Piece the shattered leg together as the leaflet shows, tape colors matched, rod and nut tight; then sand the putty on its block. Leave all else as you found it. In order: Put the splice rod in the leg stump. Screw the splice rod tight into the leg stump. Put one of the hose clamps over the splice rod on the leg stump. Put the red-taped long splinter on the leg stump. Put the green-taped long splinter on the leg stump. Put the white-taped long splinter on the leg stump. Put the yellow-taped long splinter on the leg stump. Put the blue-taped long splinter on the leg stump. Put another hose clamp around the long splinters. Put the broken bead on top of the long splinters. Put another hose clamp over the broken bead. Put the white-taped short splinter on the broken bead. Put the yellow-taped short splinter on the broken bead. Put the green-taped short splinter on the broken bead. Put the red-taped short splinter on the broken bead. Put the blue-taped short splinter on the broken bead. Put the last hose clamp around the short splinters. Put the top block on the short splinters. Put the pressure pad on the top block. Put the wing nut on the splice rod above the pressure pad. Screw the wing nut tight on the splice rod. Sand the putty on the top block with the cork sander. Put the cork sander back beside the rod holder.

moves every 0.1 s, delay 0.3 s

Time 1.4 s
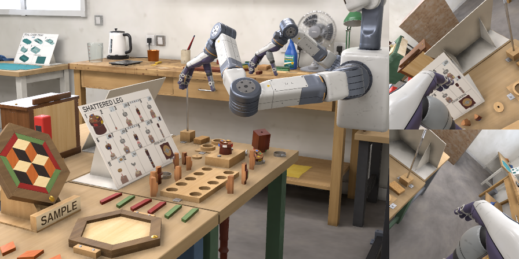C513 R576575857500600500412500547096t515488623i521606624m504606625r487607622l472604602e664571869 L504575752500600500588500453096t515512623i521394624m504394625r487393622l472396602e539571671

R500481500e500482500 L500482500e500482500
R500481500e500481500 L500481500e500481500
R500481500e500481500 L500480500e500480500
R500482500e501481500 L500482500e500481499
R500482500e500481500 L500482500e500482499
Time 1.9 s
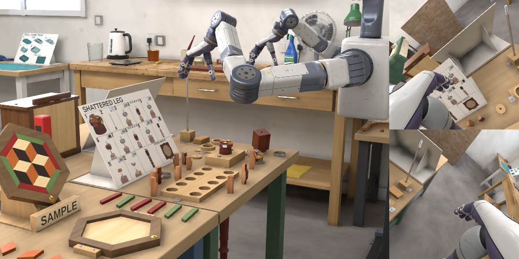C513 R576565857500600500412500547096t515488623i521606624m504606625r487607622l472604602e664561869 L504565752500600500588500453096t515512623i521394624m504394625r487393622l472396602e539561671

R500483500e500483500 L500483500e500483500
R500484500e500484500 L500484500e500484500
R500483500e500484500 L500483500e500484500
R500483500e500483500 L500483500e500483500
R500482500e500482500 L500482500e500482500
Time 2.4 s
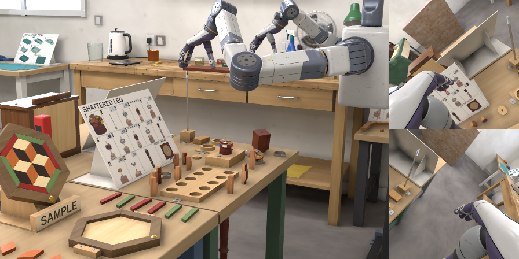C513 R576555857500600500412500547096t515488623i521606624m504606625r487607622l472604602e664552869 L504556752500600500588500453096t515512623i521394624m504394625r487393622l472396602e539551671

R500482500e500482500 L500482500e500482500
R500482500e500482500 L500482500e500482500
R500482500e500483500 L500482500e500483500
R500483500e500483500 L500483500e500483500
R500484500e500483500 L500484500e500484500
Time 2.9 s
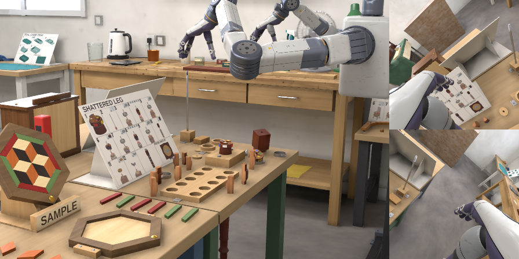C513 R576546857500600500412500547096t515488623i521606624m504606625r487607622l472604602e664543869 L504547752500600500588500453096t515512623i521394624m504394625r487393622l472396602e539542671

R500484500e500484500 L500485500e500484499
R500485500e500485500 L500485500e501485499
R500482500e500482500 L500482500e500482500
R500482500e500482500 L500482500e500482500
R500482500e500482500 L500482500e500482500
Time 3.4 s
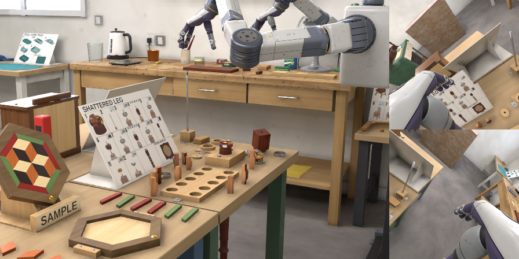C513 R576537857500600500412500547096t515488623i521606624m504606625r487607622l472604602e664534869 L504538752500600500588500453096t515512623i521394624m504394625r487393622l472396602e539533671

R500484500e501483500 L500484500e500483499
R500486500e502484500 L500486500e501484499
R500491500e503487500 L500490500e501488498
R500496500
hold
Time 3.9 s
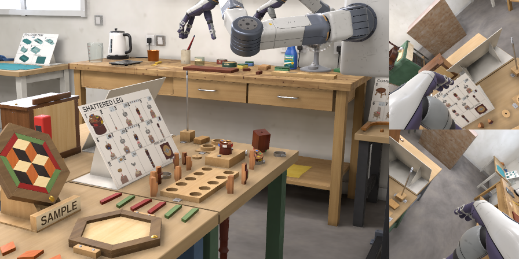C513 R576528857500600500412500547096t515488623i521606624m504606625r487607622l472604602e664525869 L504529753500600500588500453096t515512623i521394624m504394625r487393622l472396602e539524671

hold
hold
hold
hold
B500500503
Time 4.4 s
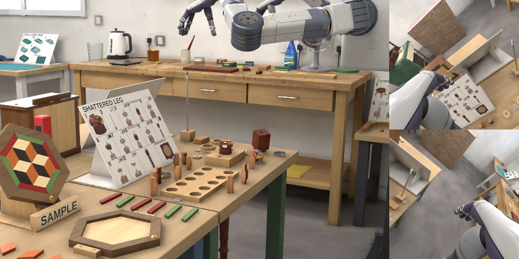C513 R576526857500600500412500547096t515488623i521606624m504606625r487607622l472604602e665522869 L504527752500600500588500453096t515512623i521394624m504394625r487393622l472396602e539521671

B500500513
B500500530
L499500498 B500500546
B500500558
R499499497 B500500564
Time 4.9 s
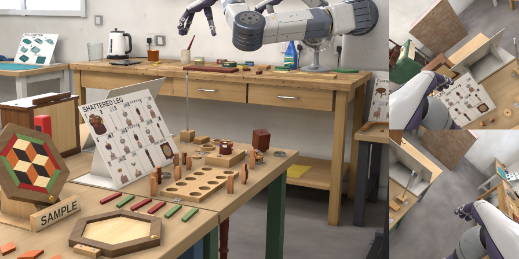C513 R573526855500600500410500545096t515488623i521606624m504606625r487607622l472604602e662521869 L504526749500600500590500455096t515512623i521394624m504394625r488393622l472396602e540521669

B500500565
B500500560
B500500550
B500500537
B500500520
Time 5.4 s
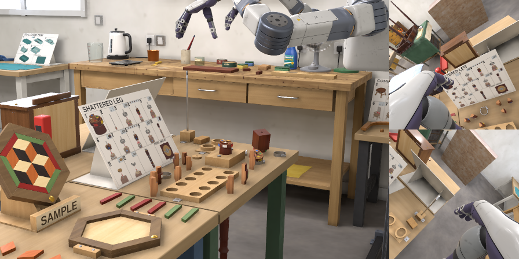C513 R546526830500600500403500523096t515488623i521606624m504606625r487607622l472604602e631521865 L503526710500600500597500477096t515512623i521394624m504394625r487393622l472396602e556521643

hold
hold
hold
hold
hold
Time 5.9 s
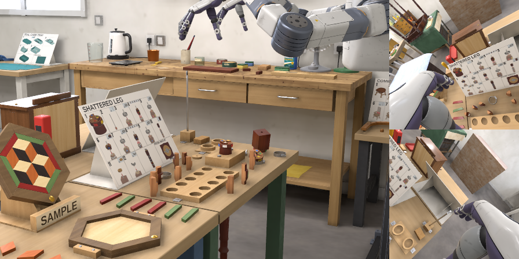C513 R537526818500600500401500514096t515488623i521606624m504606625r487607622l472604602e616521860 L505526695500600500599500486096t515512623i521394624m504394625r487393622l472396602e567521631

hold
hold
hold
hold
Rm500499500
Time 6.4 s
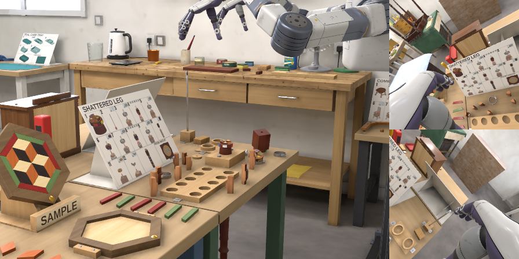C513 R537526818500600500401500514096t515488623i521606624m504606625r487607622l472604602e616521861 L505526696500600500599500486096t515512623i521394624m504394625r487393622l472396602e566521631

Ri498500500m500485500r500492501l500499501
Ri496500500m500453485r500462496l502480507
Ri495500500m501445465r502438471l505448498
Rm502460454r502448450l507438471
Ri498500500m502484465r503476452l505460452
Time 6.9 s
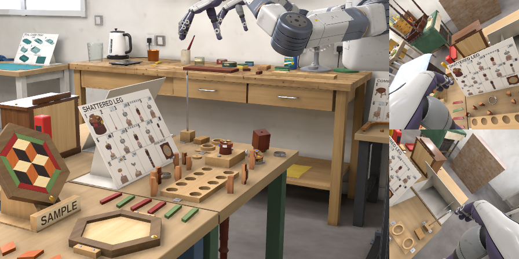C513 R537526819500600500401500514096t515488623i520606624m504595625r487601622l472603603e616521861 L505526696500600500599500486096t515512623i521394624m504394625r487393622l472396602e566521631

Rr501496474
Rl500501483
Rr500500498l501500498
R501503496497500498500t500511501i500489501r500500499l500501498 L503502498500502500500
R502508488492500496500 L509505494500505500500
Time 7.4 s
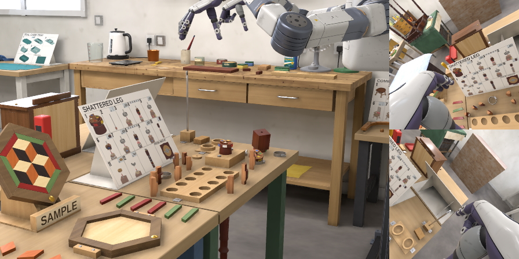C513 R538526819500600500401500514072t515488623i515605624m506544575r490540568l478538563e616521861 L505526696500600500599500486096t515512623i521394624m504394625r487393622l472396602e566521631

R504514478485501492500t500513500i500487499 L517509487500509500500
R507518469479501488500t500510496i500487488 L525513481500513500500
R510518464475502485500t500512490i500485483 L532517476500516500500
R511516462474503482500t501512484i501489486 L536519473500519500500
R512511462473504481500t501510486i501490493 L538521471500520499500
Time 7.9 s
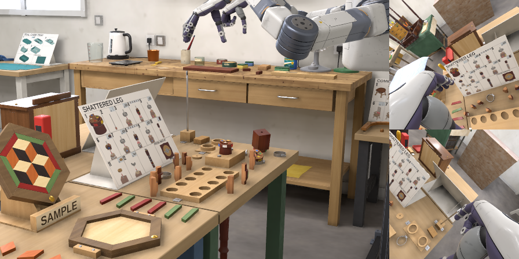C513 R539530812508598485402510514051t515501624i515590624m506544574r490540566l478539560e615523860 L510529693500600500597500477096t515512623i521394624m504394625r488393622l472396602e570523627

R513508464474505480500t501511492i501492499 L539521471500520499500
R513504467475505479500t499503498i500499499 L539520472501520499500
R513501469476505478500t500510497i501493497m500500498r500500498l501500498 L538520473501520500500
R512497471477505477500t500502500i500498500m500499500r500500499l501500500 L536520473500520500500
R511494474478505477500t501502500r500500501 L533518475500518499500
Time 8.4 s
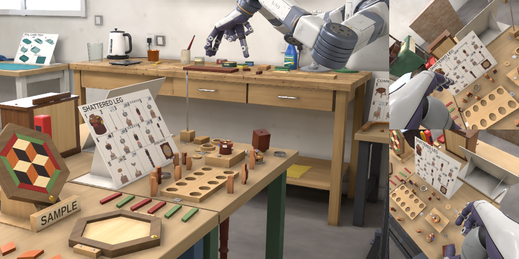C513 R546536791534574442412547507023t517520607i517571608m506544574r490540566l478539560e612532856 L529539678500600500584500446096t515512623i521394624m504394625r487393622l472396602e590527607

R509491477478505476500i500500501m500500501r500500501 L529515478500516499500
R508489479479505475500t500507498i501492497m500500498r500500499l500500499 L525513482501513500500
R506488482480504475500t500501500i500499500m500501500r499500500l500499500 L521512485501511500500
R504486484481504474500i499503501r500500501 L517510487500509499500
R502485487481504473500i499505502m500500501r500500501l500500501 L513507489500507499500
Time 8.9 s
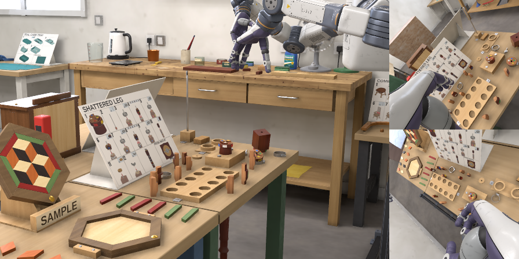C513 R553531776549526417438578488017t517524606i517568607m506543574r490540566l479539560e610540851 L546548666500600500562500422096t515512623i521394624m504394625r488393622l472396602e617515592

R500484490481503473500 L509505492500505500500
R498484493482502473500 L506504495500503500500
R496483495483501472500
R494483498483501472500
R492484500483500472500
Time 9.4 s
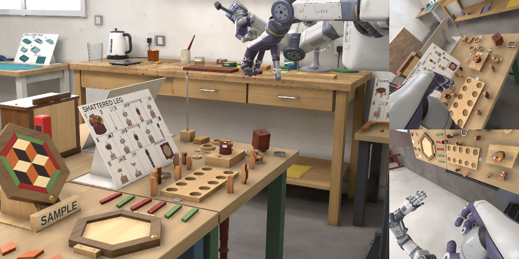C513 R554521768543474413478590462017t517525606i517569608m506543574r490540566l479539560e609547847 L554552660500600500551500414096t515512623i521394624m504394625r488393622l472396602e629502590

R490485503484499472500
R488486505484498472500
R487487507484498472500
R485489509483497472500
R483491512483496472500
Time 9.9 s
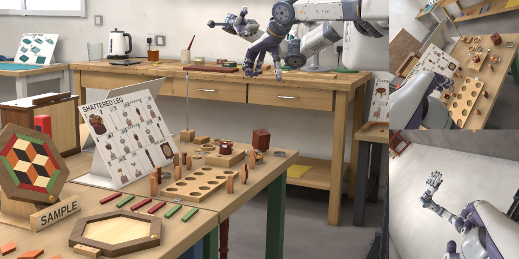C513 R549511769518434427521575437017t517525606i517569608m506543574r490540566l479539560e609554843 L554553660500600500551500414096t515512623i521394624m504394625r487393622l472396602e630501590

R481493513483495472500
R480495515483494473500
R479498517483494473500
R479501518483493474500
R478504519482492474500
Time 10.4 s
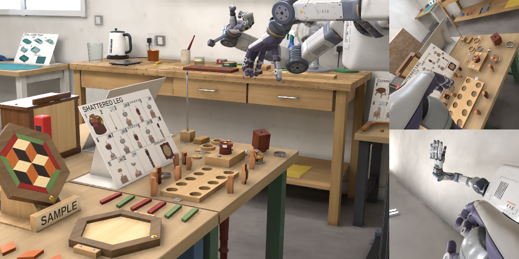C513 R539505775483415450555534424017t517525606i517569608m506543574r490540566l479539560e610560839 L554553660500600500551500414096t515512623i521394624m504394625r488393622l472396602e630501590

R477506520481491475500
R477509521481491475500
R477511522481491476500
R477515522480491476500
R477518523479490477500
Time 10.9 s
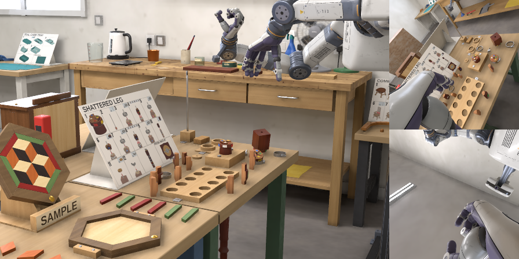C513 R524507787445421474570474433017t517525606i517569608m506543574r490540566l479539560e612567833 L554553660500600500551500414096t515512623i521394624m504394625r487393622l472396602e630501590

R478521523478490478500e506510492
R478524524477490479500
R479527524477490480500
R481529524476490481500
R482533524475490481500
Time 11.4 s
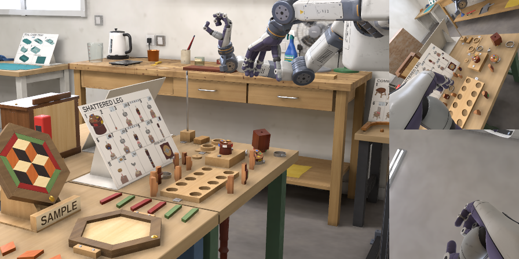C513 R513516799422439487561431461017t517525606i517569608m506543574r490540566l479539560e614571829 L554553660500600500551500414096t515512623i521394624m504394625r487393622l472396602e630501590

R483535523475490482500
R484538523474491483500
R486540523473492485500
R489543522472492486500
R491545521471493486500
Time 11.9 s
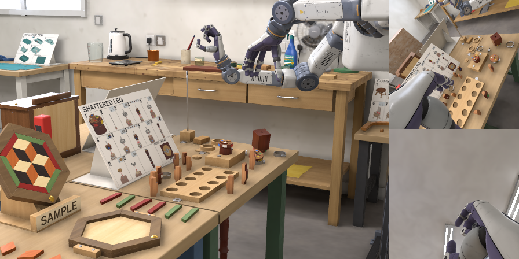C513 R502534812407464491536407507017t517525606i517569608m506543574r490540566l479539560e617576824 L554553660500600500551500414096t515512623i521394624m504394625r488393622l472396602e630501590

R492547520471493487500
R495548519471494488500
R497548517472496490500
R499550516472497490500e508509486
R501549515472498491500e507508487
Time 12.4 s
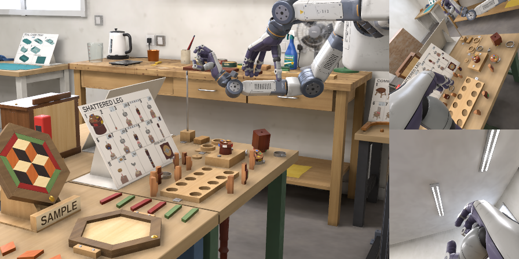C513 R497560824402484491507421561017t517525606i517569608m506543574r490540566l479539560e622583815 L554553660500600500551500414096t515512623i521394624m504394625r488393622l472396602e630501590

R504550513471499492500
R506549512472500493500
R507547510475500494500
R508542508477501495500
R508536506480502496500
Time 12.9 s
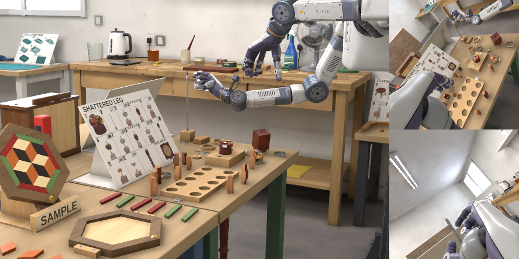C513 R497584831401494492495457590017t517525606i517569608m506543574r490540566l479539560e625586810 L554553660500600500551500414096t515512623i521394624m504394625r488393622l472396602e630501590

R507529505484502496500
R506523504488502497500
R505518502490502498500
R503513501493501499500
R502506501
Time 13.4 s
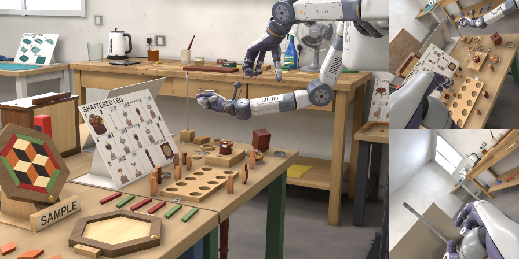C513 R501603834400499495495492600017t517525606i517569608m506543574r490540566l479539560e628589802 L554553660500600500551500414096t515512623i521394624m504394625r487393622l472396602e630501590

hold
hold
hold
R492500500t500502500i500499500
R484500499t501505499i501495499m500500499r500500499l500500499
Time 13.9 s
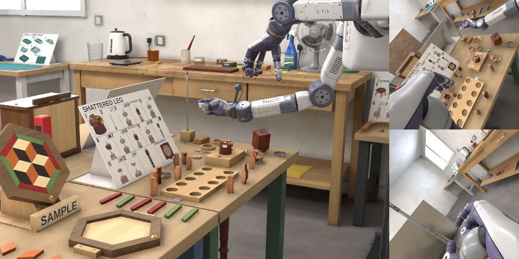C513 R503608835400500496496500600017t517525606i517569608m506543574r490540566l479539560e629590800 L554553660500600500551500414096t515512623i521394624m504394625r488393622l472396602e630501590

R479500498t501503500i501496500m499500500
R478500498t501505498i501495498m500500499r500500499
R481500499t500500501i499500500m500500501r500500501l501500500
R486500499t500502499i500496499m500500499r500500499l501500500
R490500499t500498501i500501501m500500501r500500501
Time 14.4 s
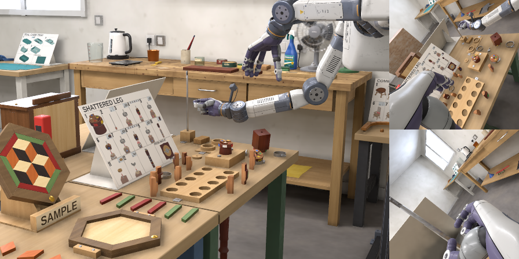C513 R496608834400499496496500600011t518528606i518565608m506543574r490540566l478539559e623588801 L554553660500600500551500414096t515512623i521394624m504394625r487393622l472396602e630501590

R493499500
R496500500
hold
hold
hold
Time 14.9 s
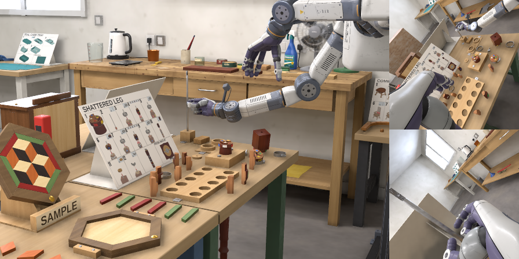C513 R490608834400500496496500600010t518529606i518565608m506543574r490540566l479539559e615584801 L554553660500600500551500414096t515512623i521394624m504394625r488393622l472396602e630501590

Rt500505500i500495500
hold
Ri501495500
Rt500502500i501495500
Ri501495500
Rt500502500i500495500
Rt500503500i500495500
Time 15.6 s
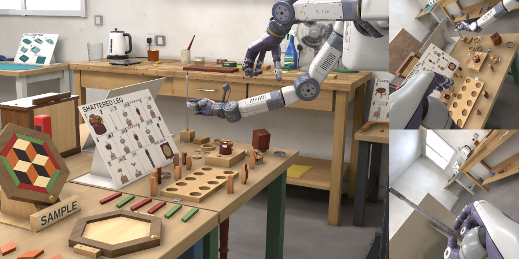C513 R490608834400500496496500600004t518533606i518560608m506543574r490540566l479539559e614583801 L554553660500600500551500414096t515512623i521394624m504394625r488393622l472396602e630501590

Rt500503500i501495500
Rt500499499i500499499
Rt500502498i500498498m500500499r500500499
Rt500505497i500496497m500500497r500500497l500500498
Rt501506497i501495497
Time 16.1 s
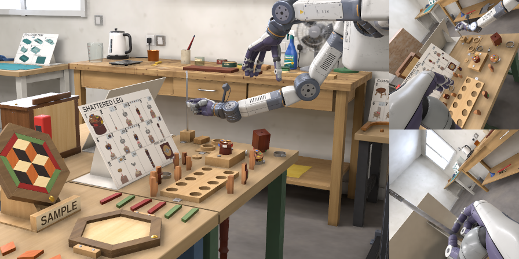C513 R490608834400500496496500600000t518535607i519554609m506543574r490540566l479539559e614583801 L554553660500600500551500414096t515512623i521394624m504394625r488393622l472396602e630501590

Rm500500497r500500497l501500497
Rt501506497i501494497m500500497r500500497
Rt500506498m500500497r500500497l501501498
Rm500500497r500500497l500500498
Rm500500497r500500497l500500498
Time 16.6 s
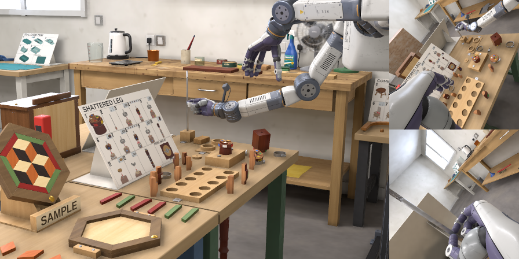C513 R490608834400500496496500600000t518536606i519553607m506543571r490540563l479539557e614583801 L554553660500600500551500414096t515512623i521394624m504394625r487393622l472396602e630501590

R500499500
R500493500m500500497r500501497l500501498
R500485500
R500478500e507504496
R500476500m500501498r499501499l500501499e507504494
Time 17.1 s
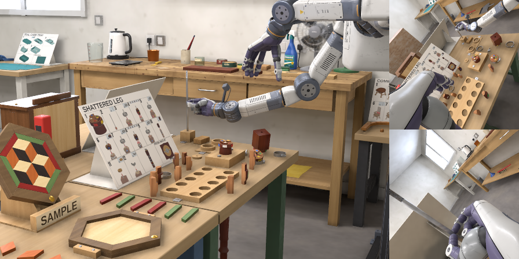C513 R490608834400500496496500600000t518536606i519553608m507543567r490540559l479539554e614584801 L554553660500600500551500414096t515512623i521394624m504394625r488393622l472396602e630501590

R501477500e505504492
R501479500e504504491
R500484500r500502499l500501499e502502493
R500488499e501501495
R499486492502499502500
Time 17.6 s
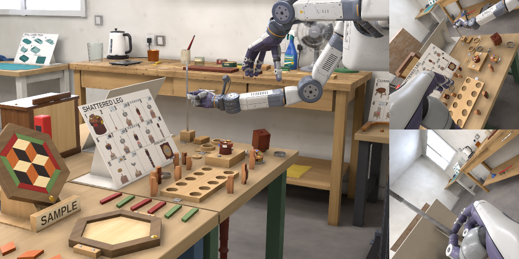C513 R490598834400500496496500600000t517536606i519553608m507544563r490541557l478541552e617586798 L554553660500600500551500414096t515512623i521394624m504394625r487393622l472396602e630501590

R500481485504498503500
R501474474505496505500
R502471465505495506500e509504502
R504472459505494506500e511504513
R507476456505493505500e512503520
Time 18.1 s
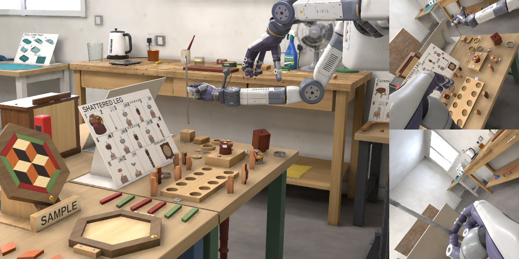C513 R490589831400498495495497600000t517536606i519553608m507544563r490543556l478542551e619587795 L554553660500600500551500414096t515512623i521394624m504394625r487393622l472396602e630501590

R510482454503492504500e512501521
R513487452502491503500e511499522
R516492451501491502500e510499521
R518495452501491501500e511502511
R520499453500491500500e515506499
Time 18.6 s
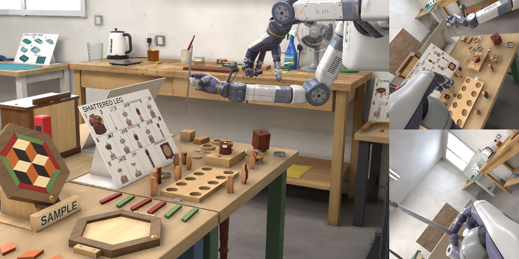C513 R493576810402490484485488598000t517536606i519553608m507544563r490543556l478542551e624588800 L554553660500600500551500414096t515512623i521394624m504394625r488393622l472396602e630501590

R522502454500491499500e515505500
R525504454499491498500e515503505
R527507458499491497500
R529510459498491497500
R529511462498491496500t502505498m500501500
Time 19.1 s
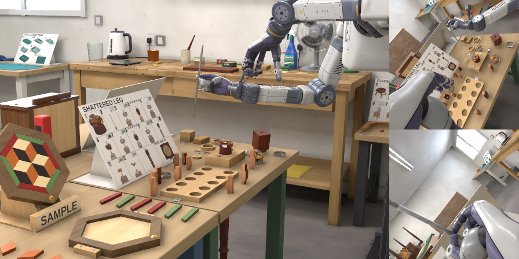C513 R503574784406489468470487594000t517536606i519553608m507544563r490543556l478542551e630590805 L554553660500600500551500414096t515512623i521394624m504394625r488393622l472396602e630501590

R528511465499492496500
R525510471499493496500
R522509478499494496500
R519508482499495496500
R516507486499496497500
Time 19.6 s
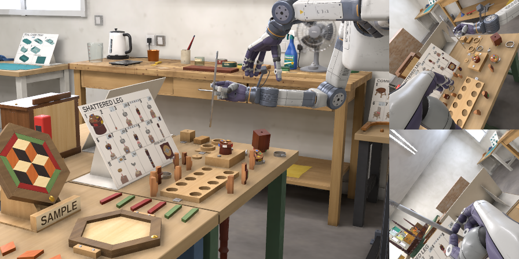C513 R518580763411494455455493589000t517536606i519553608m507545563r490543556l478542551e641592803 L554553660500600500551500414096t515512623i521394624m504394625r487393622l472396602e630501590

R514506488499497497500e508500502
R508503493
R503501497
hold
hold
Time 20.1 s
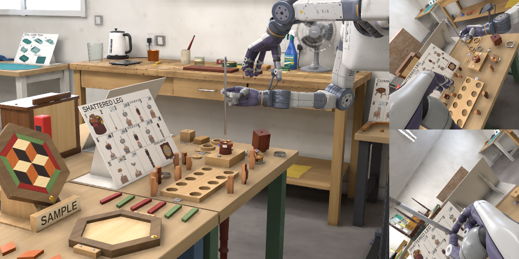C513 R527584754415499448448497585000t518536606i519553608m507545563r490543556l478542551e648593803 L554553660500600500551500414096t515512623i521394624m504394625r488393622l472396602e630501590

hold
R500502501498500501500
R499504501496500501500
R499506501495500501500
R499506501495500501500
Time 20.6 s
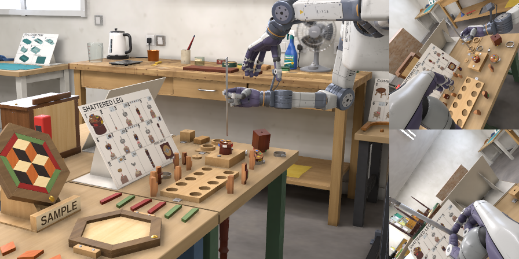C513 R528584753415499448448498585000t518536606i519553608m507545563r490543556l478542551e648593803 L554553660500600500551500414096t515512623i521394624m504394625r487393622l472396602e630501590

R500505501495500501500
R500503501496500501500
hold
hold
hold
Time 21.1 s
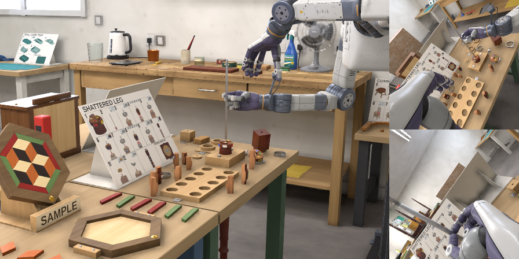C513 R528587753415493448447504585000t518536606i519553608m507545563r490543556l478542551e649594802 L554553660500600500551500414096t515512623i521394624m504394625r487393622l472396602e630501590

R500500499500500501500
R500501499501500501500
hold
R500501500
R500503500
